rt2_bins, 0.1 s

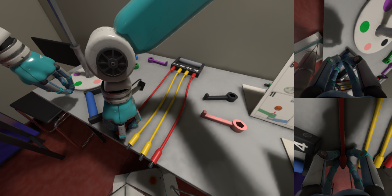R 298 42 14, -10 8 -99, -99 -6 9, 26, tips 0 -19 123, 21 0 123, 0 20 123, -20 0 123. L 433 218 70, 19 -22 -96, 92 38 10, 3, tips 0 8 123, 6 0 124, 0 -8 123, -6 0 124. Base. Head -8 48. Camera 155 -11 296, 66 -9 -74, -14 -99 0

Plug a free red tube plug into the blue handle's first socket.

0 128 128 128 128 128 128 211 128 129 129 127 128 129 128 131 128 125 128 127 128 128 128 128 128 128 255 128 128 128 128 128 128 128 128 128 128 128 128 128 128 128 128 128
